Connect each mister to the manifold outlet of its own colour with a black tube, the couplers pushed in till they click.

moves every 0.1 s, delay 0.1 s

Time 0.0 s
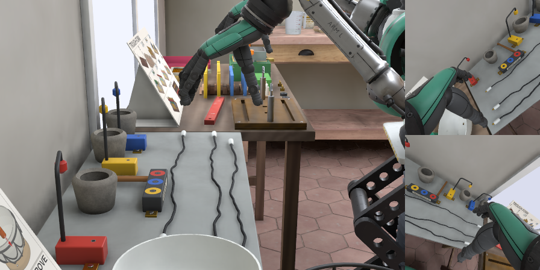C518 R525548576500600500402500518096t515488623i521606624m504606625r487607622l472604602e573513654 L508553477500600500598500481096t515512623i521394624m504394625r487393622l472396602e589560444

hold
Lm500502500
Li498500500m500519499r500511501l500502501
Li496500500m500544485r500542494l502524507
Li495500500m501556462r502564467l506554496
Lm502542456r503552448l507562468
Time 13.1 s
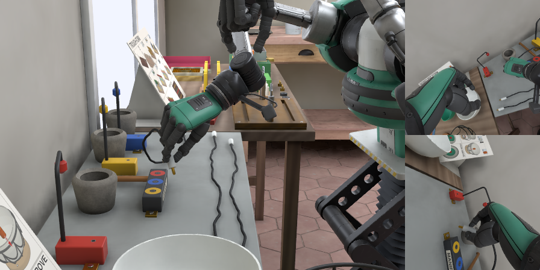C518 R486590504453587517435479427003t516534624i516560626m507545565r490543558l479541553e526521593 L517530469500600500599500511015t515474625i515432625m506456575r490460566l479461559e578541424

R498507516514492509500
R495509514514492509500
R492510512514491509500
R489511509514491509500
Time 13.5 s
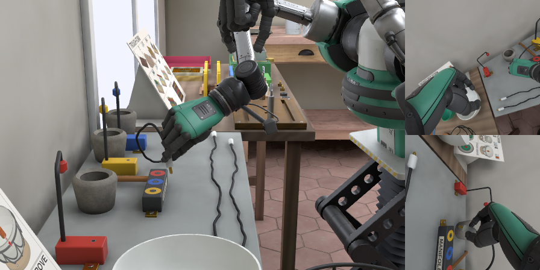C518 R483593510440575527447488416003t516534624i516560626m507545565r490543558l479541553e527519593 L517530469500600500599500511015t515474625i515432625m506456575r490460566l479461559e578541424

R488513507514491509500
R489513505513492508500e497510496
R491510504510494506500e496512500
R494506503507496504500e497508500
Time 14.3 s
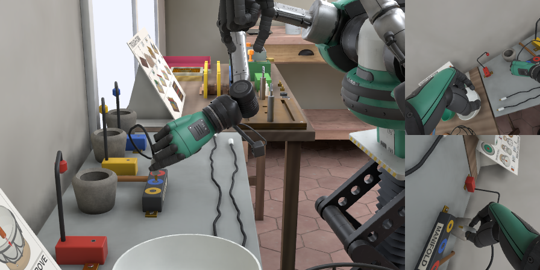C518 R478598513427560533459500409003t516534624i516560626m507545565r490543558l479541553e526522592 L517530469500600500599500511015t515474625i515432625m506456575r490460566l479461559e578541424

R496509502500500501500
R493517505501500502500e496515501
R495517504e495519504
R498509502e496516504
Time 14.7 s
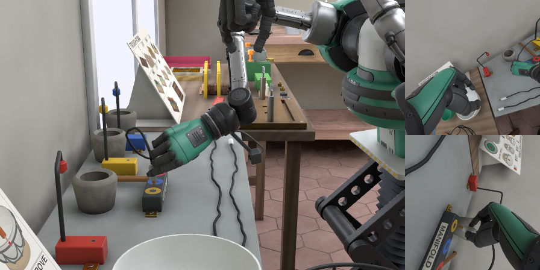C518 R476603514426559533459501409003t516534624i516560626m507545565r490543558l479541553e525527592 L517530469500600500599500511015t515474625i515432625m506456575r490460566l479461559e578541424

R500505501
R500505500
R500504500
R500504500
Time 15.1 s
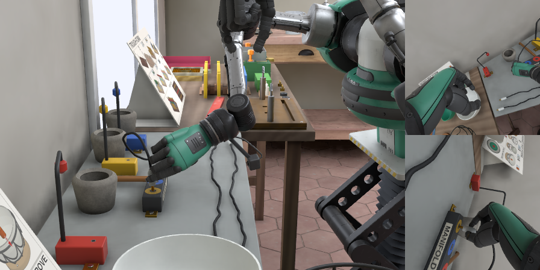C518 R476605514426559533459500409003t516534624i516560626m507545565r490543558l479541553e524530593 L517530469500600500599500511015t515474625i515432625m506456575r490460566l479461559e578541424

hold
R501502500
Rt502508498i502491497l500500499
Rt502509498i502490497m500500499r499500499l500501499
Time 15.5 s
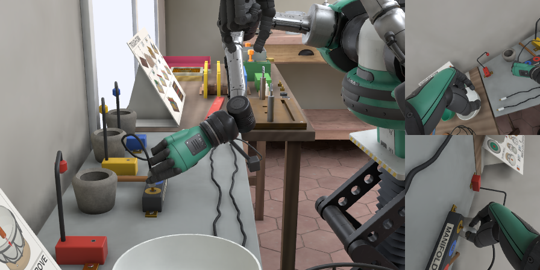C518 R476606514426558533459500409002t516535624i516560625m507545565r490543558l479541553e524530593 L517530469500600500599500511015t515474625i515432625m506456575r490460566l479461559e578541424

Rt502511497i502488496r499500498
Rt502512496i501487495m500500498l500501499
Rt503514496i502486495
Rt503517495i503483494
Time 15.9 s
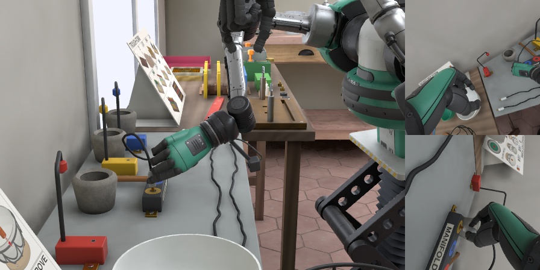C518 R476606514426558533459500409002t516535624i516559625m507545563r490543557l478542551e524530593 L517530469500600500599500511015t515474625i515432625m506456575r490460566l479461559e578541424

R500504501t504526490i505475489
R501507502t504529487i505472486
R501509502i506471486
R501510502
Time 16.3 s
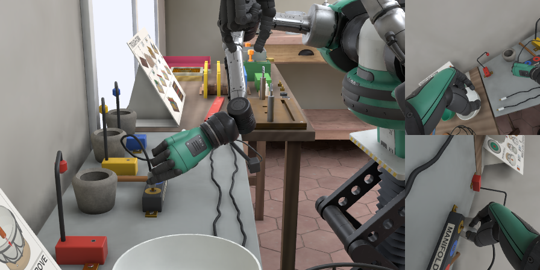C518 R476606515426558533459500409001t515536624i516559625m507545563r490543556l478542551e524531593 L517530469500600500599500511015t515474625i515432625m506456575r490460566l479461559e578541424

R500509502t505528488r500501499
hold
hold
R500510503
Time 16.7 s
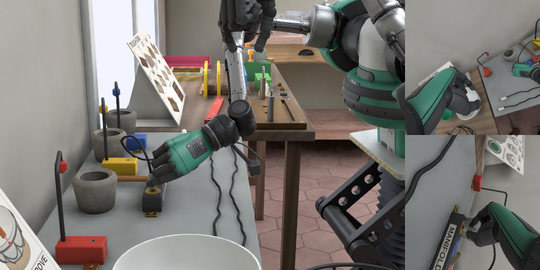C518 R476607515425558533459500409000t515537624i516559625m507545563r490543556l478542551e524531592 L517530469500600500599500511015t515474625i515432625m506456575r490460566l479461559e578541424

R501512504
R501512504
Rt509527488
Rt506528487
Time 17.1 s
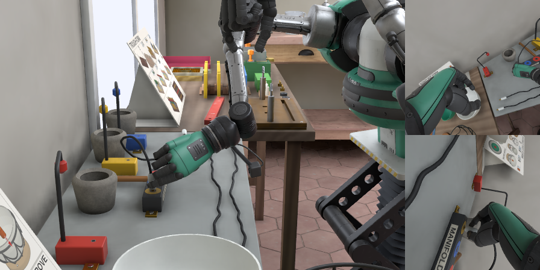C518 R476608515425558533460499409000t512537624i516560626m507545563r490543556l478542551e524532592 L517530468500600500599500511015t515474625i515432625m506456575r490460566l479461559e578541424

hold
R500508503t505522491i504477490
R499504502500500500500t502507498i501492498
R498499501t502498501i499501500
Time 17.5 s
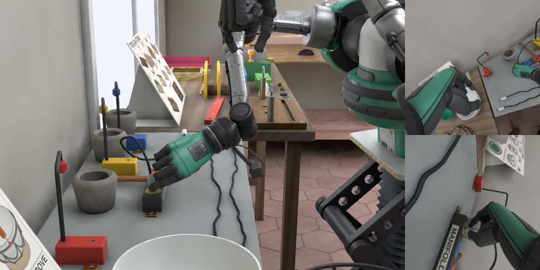C518 R477609514425558532460499408000t512540623i520556625m507545563r490543556l478542551e524532592 L517530468500600500599500511015t515474625i515432625m506456575r490460566l479461559e578541424

R495493502498500495500t501496501i495505501
R493489502495501489500t501496500i498505500
R494488502494501485500t499497500i498504500
R495488502494500484500t500493500i499505500m500500502r500499501l500499501
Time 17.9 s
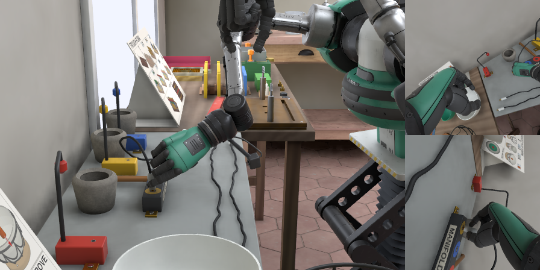C518 R476606515433569530459500409004t513534624i516562625m507545563r490543556l478542551e524530597 L517530469500600500599500511015t515474625i515432625m506456575r490460566l479461559e577541424

R497489501494499484500t501493500i499505500m500498504r500500503l500500503
R497489500493499485500t502495500i500502500m500499507r500499504l501498505
R497490501493500485500i500499500m500500504r501497505l500499503 L500500500
R496491501494500485500m500500503r500498506l501498505
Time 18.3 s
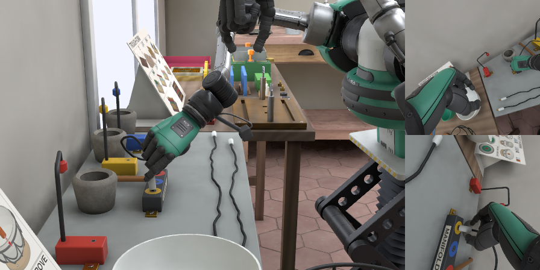C518 R475603515450584522459500409011t514528624i515566626m507543569r490542560l478540555e525527603 L517530469500600500599500511015t515474625i515432625m506456575r490460566l479461559e578541424

R498494500496500490500m500500502r500500503
Rr500501503l501499503
Rm500500502r500500502l500500502
Rm499500502
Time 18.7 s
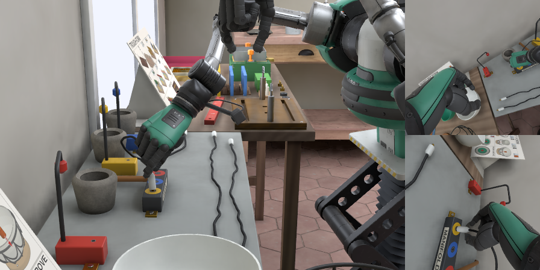C518 R475601515458589519459500409011t514528624i515565626m507543571r490541565l479539559e525526604 L517530469500600500599500511015t515474625i515432625m506456575r490460566l479461559e577541424

Rt501502501i501496500m499500504
R499500500t501504501i501494500
R497499500t501504500i501494500
Rt500506500i500494500
Rt500506500i500494500
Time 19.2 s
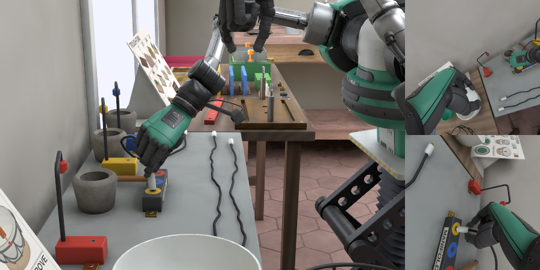C518 R474601515458589519459500409005t515532625i516559626m506543574r490541566l478539560e525526604 L517530469500600500599500511015t515474625i515432625m506456575r490460566l479461559e577541424

Ri501494500
Rt500505499i501494499
Rt500506499i501495499
Rt500507499i500498499
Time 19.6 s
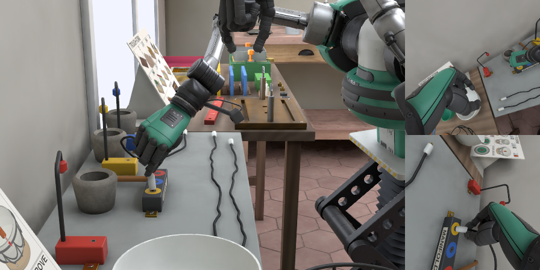C518 R474601515458589519459500409000t515536625i517555626m506543574r490541566l478539560e525526604 L517530469500600500599500511015t515474625i515432625m506456575r490460566l479461559e577541424

Rt500507498i501492498m500500499
R502501500t501509497i502489497m500500498r500500498l501500498
R503501500m501500497r500500497
R503503501t501510497m501500497l501500497
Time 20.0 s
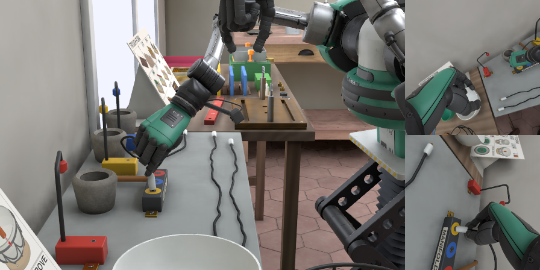C518 R474601514457588519459500409000t515536625i517553626m506543573r490541565l479539559e525526604 L517530469500600500599500511015t515474625i515432625m506456575r490460566l479461559e578541424

R502507501i501490497r500500498
R501509502m500500498l500501498
R501512502
R500514502t501510497
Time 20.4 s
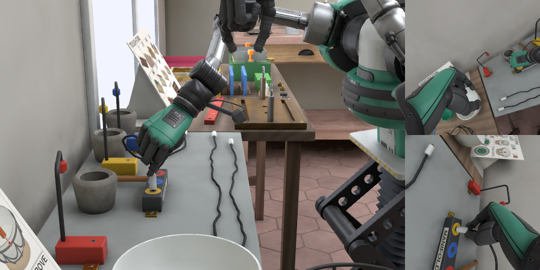C518 R475601515457588519459499409000t515536625i516553626m507543570r490541562l479540556e525526604 L517529469500600500599500511015t515474625i515432625m506456575r490460566l479461559e578541424

R501515502501500499500
R501515502l500500501
hold
R500513502
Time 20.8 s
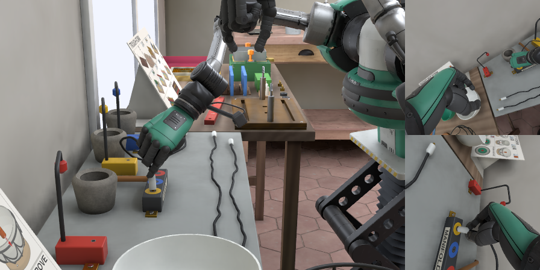C518 R475602515456588519460499409000t511537624i516554626m507543570r490541562l479540556e525527604 L517529469500600500599500511015t515474625i515432625m506456575r490460566l479461559e578541424

hold
hold
R501512502
R502513501
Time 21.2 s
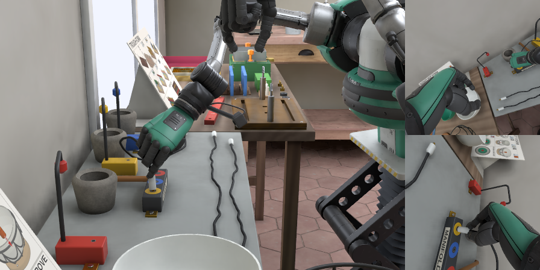C518 R475602515456588519460499409000t510537624i516554626m507543570r490541562l478540557e525527604 L517529469500600500599500511015t515474625i515432625m506456575r490460566l479461559e578541424

R502514501
R502516502
R501518503
R501519503
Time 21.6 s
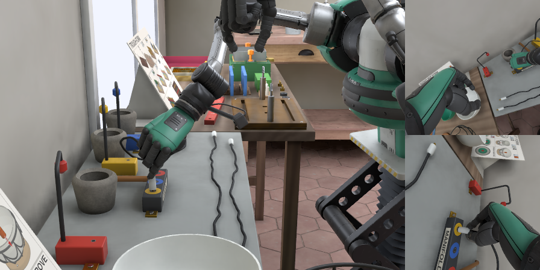C518 R476603514456588518460499409000t509537624i516554626m507543570r490541562l478540557e524527604 L517529469500600500599500511015t515474625i515432625m506456575r490460566l479461559e578541424

hold
hold
hold
hold
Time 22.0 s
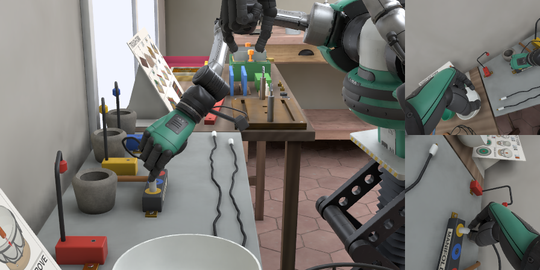C518 R476604514456588518460499408000t508537624i516555627m507543570r490541562l478540557e524528604 L517529469500600500599500511015t515474625i515432625m506456575r490460566l479461559e578541424

R499509503
R500504501
R500500500
R500497500
R501497500
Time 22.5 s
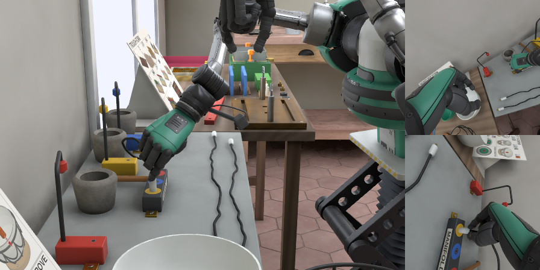C518 R476603514457588519459500409000t510536624i516554626m507543570r490541562l478540557e525527603 L517530469500600500599500511015t515474625i515432625m506456575r490460566l479461559e577541424

hold
hold
hold
hold
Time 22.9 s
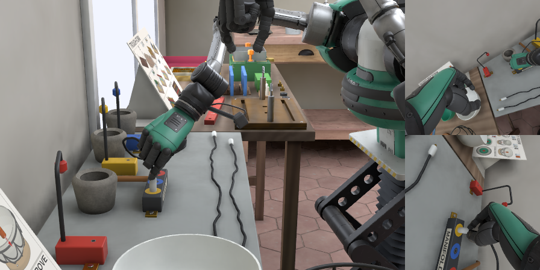C518 R476603514457588519459500409000t512536625i517553626m507543570r490541562l478540557e525527603 L517530469500600500599500511015t515474625i515432625m506456575r490460566l479461559e577541424

Rt504508498i501492497m500500501
Rt504501499i500501499m500500502r500500502l501499501
Rt504492500i499511500m500500504l501499502
Rt503490500i499514500r500499503l500499503
Rt502490500i499514500r500500502l500500502
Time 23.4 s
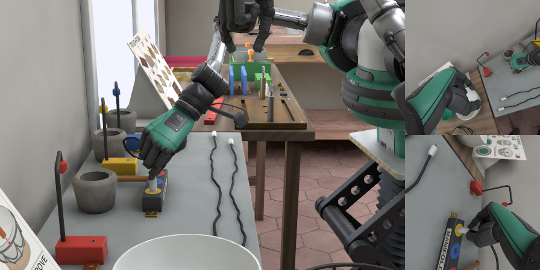C518 R476603514457588519459500409006t515531625i516561626m507543573r490540564l479539559e525527603 L517530469500600500599500511015t515474625i515432625m506456575r490460566l479461559e577541424

Rt500495500i499507500r500500502
Rm500500501
hold
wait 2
R505496498
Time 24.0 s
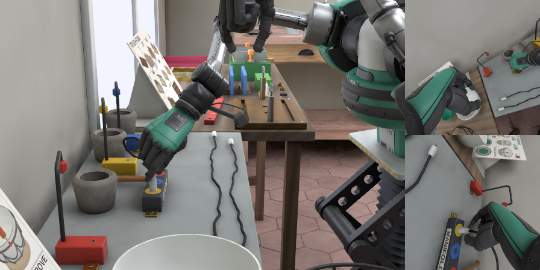C518 R476603514457588519459500409015t515526625i515569626m507543574r490540566l479539560e525527603 L517530469500600500599500511015t515474625i515432625m506456575r490460566l479461559e578541424

R513490494
R523480490
R530472489500501500500
R532465491499504499500
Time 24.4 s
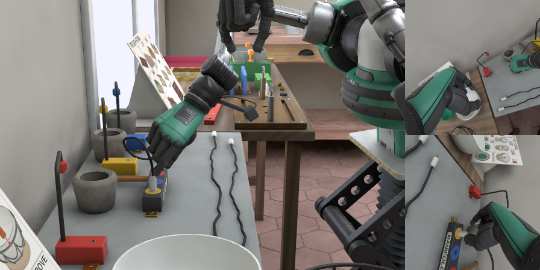C518 R484596510457588519459500409015t515526625i515569626m507543574r490540566l479539560e526522603 L517530469500600500599500511015t515474625i515432625m506456575r490460566l479461559e577541424

R529460495497508497500
R525457499495511496500
R523456502495513496500
R523456503495513496500
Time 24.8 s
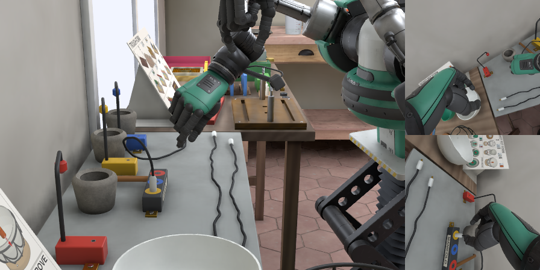C518 R495579510464591520446497416015t515526625i515569626m507543574r490540566l479539560e529513604 L517530469500600500599500511015t515474625i515432625m506456575r490460566l479461559e577541424

R524455503495513496500
R521460502495512496500
R516469502497509497500
R510481501498506498500
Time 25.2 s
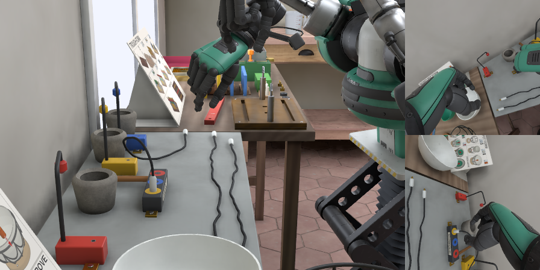C518 R504563510471594519433494426015t515526625i515569626m507543574r490540566l479539560e533506605 L517530469500600500599500511015t515474625i515432625m506456575r490460566l479461559e578541424

hold
R501498500
hold
hold
B500499495
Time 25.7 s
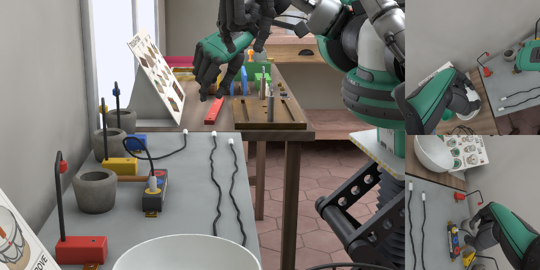C518 R505561510473594519431494428015t515526625i515569626m507543574r490540566l479539560e533505605 L517530469500600500599500511015t515474625i515432625m506456575r490460566l479461559e578541424

B500497481
B500493463
B500491448
B500489442
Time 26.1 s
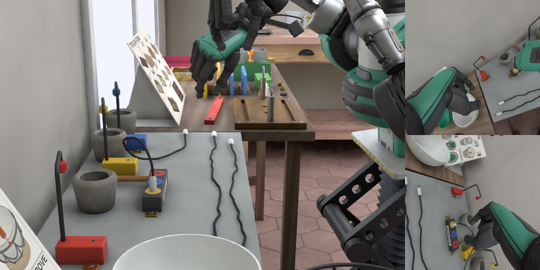C518 R503561519474594521426495433015t515526625i515569626m507543574r490540566l479539560e536505610 L511530477500600501600500504015t515474625i515432625m506456575r490460566l479461559e571541427

B500490444
B499492457
B499496475
hold
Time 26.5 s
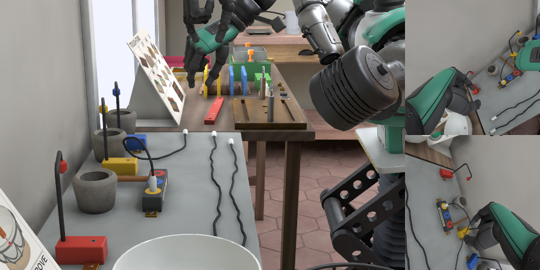C518 R500561541477594524417494444015t515526625i515569626m507543574r490540566l479539560e548505626 L502530498500600500599500489015t515474625i515432625m506456575r490460566l479461559e552541440

hold
hold
hold
hold
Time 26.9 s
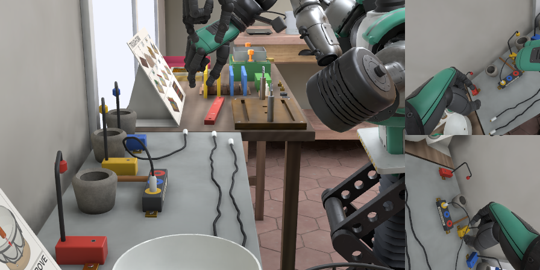C518 R500561540477594524417494444015t515526625i515569626m507543574r490540566l479539560e548505626 L502530497500600500599500489015t515474625i515432625m506456575r490460566l479461559e552541440

hold
hold
hold
hold
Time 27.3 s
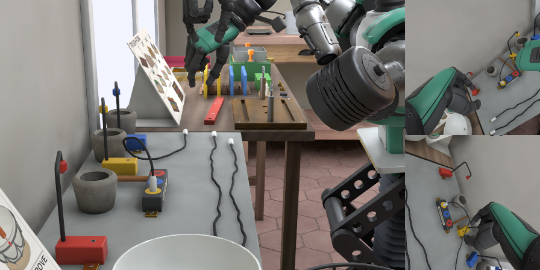C518 R500561540477594524417494444015t515526625i515569626m507543574r490540566l479539560e548505626 L502530497500600500599500489015t515474625i515432625m506456575r490460566l479461559e552541440

hold
R503495513499503499500 L499505513502500500500e500498500
R505490527497506499500 L497510527504500500500e499493501
R507485542496509499500 L495516541505499500500e495491504
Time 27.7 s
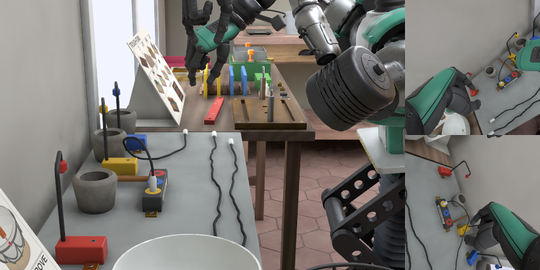C518 R501559545479595523415494448015t515526625i515569626m507543574r490540566l479539560e550505631 L501532502500600503599500489015t515474625i515432625m506456575r490460566l479461559e551540440

R509484551495511498500 L494519549506499500500e489493509
R510482555495511497500 L493521552507499500500e482499515
R510482555495511497500 L493522552508499499500
R509482554495512497500 L493523552508499499500
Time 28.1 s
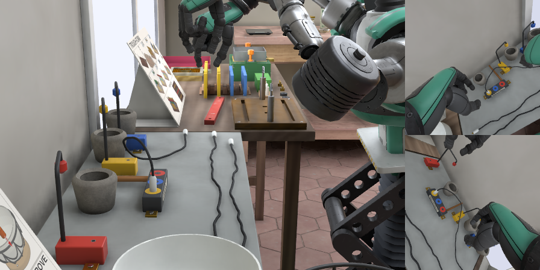C518 R505553564484597519409493460015t515526625i515569626m507543574r490540566l479539560e557505645 L499539520501599510600500490015t515474625i515432625m506456575r490460566l479461559e547538444

R509481554495512497500 L493522552507499500500
R510481554495512497500 L494521552507500500500
R511482554495512497500e535511532 L494521552507500500500
R510482554495512497500e535512528 L494522552508499500500
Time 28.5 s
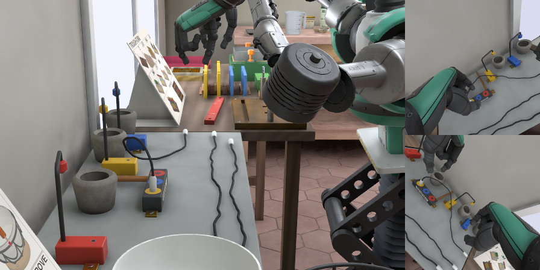C518 R509545585490599513403494476015t515526625i515569626m507543574r490540566l479539560e570509661 L497548542502598521600500491015t515474625i515432625m506456575r490460566l479461559e537542455

R510482554495512496500e534514525 L493523551508499500500
R510482554495512496500 L493522551508499500500
R510481554496512497500 L493522551507499500500e486509532
R511482555496512497500 L493522551507499500500
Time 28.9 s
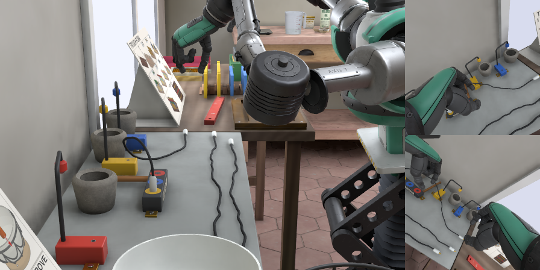C518 R514537610497600506400497496015t515526625i515569626m507543574r490540566l479539560e587517674 L494559567503595532600500492015t515474625i515432625m506456575r490460566l479461559e528548471

R511482553495511497500 L493522551507499500500
R508486543496509498500 L494522552508499500500
R505489531498507498500 L493522552508499500500
R503494516499504499500 L492522551508499500500e496511535
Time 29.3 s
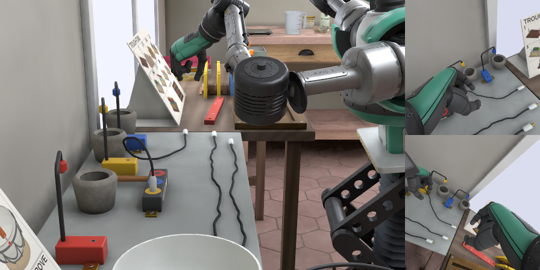C518 R517531628500600500400500509015t515526625i515569626m507543574r490540566l479539560e596523678 L492567589503591541600500493015t515474625i515432625m506456575r490460566l479461559e524553487

L492523550508499500500
L493522550508499501500
L493524550507499500500
R500500500 L493525550507499500500
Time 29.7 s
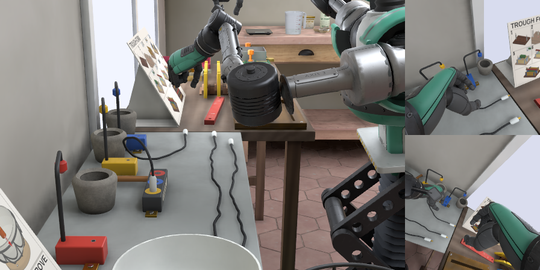C518 R518530629500600500401500511015t515526625i515569626m507543574r490540566l479539560e596523678 L489577611503586551600500494015t515474625i515432625m506456575r490460566l479461559e524558502

L494529548508499500500e506512536
L495535543508499501500e508513530
L496539536507498500500e507508524
L498536525506498500500e505502516
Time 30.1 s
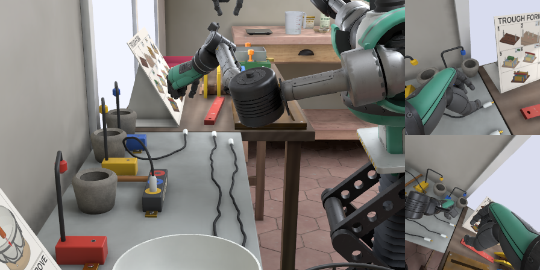C518 R518530629500600500401500511015t515526625i515569626m507543574r490540566l479539560e596524678 L488591630503581559600499495015t515474625i515432625m506456575r490460566l479461559e527562516

L499528515505499500500e502499509
L499515506e501499503
hold
L499500499
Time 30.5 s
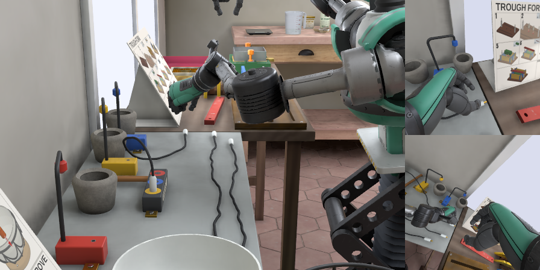C518 R518530629500600500401500511015t515526625i515569626m507543574r490540566l479539560e596524678 L488598634503578563600499496015t515474625i515432625m506456575r490460566l479461559e528562518

hold
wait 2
L501511502500499501500
L502523505500498501500
L503533508500497500500
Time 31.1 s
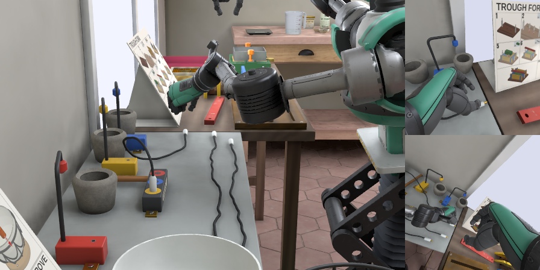C518 R518530629500600500401500511015t515526625i515569626m507543574r490540566l479539560e596524678 L488601634502578563600500497015t515474625i515432625m506456575r490460566l479461559e529564520

L503534508500497500500e509513513
L502532506e508511510
L501526503e507510507
L501518501e505508504
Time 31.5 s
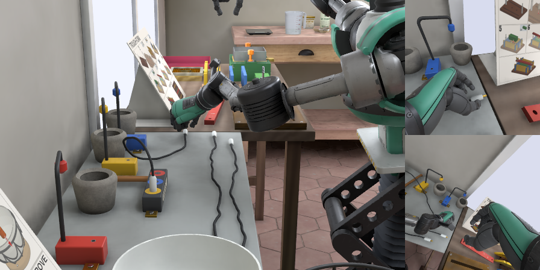C518 R518530629500600500401500511015t515526625i515569626m507543574r490540566l479539560e596524678 L489615637500578563600500500015t515474625i515432625m506456575r490460566l479461559e533570524

L501509501e502504502
L500504500e501501501
hold
hold
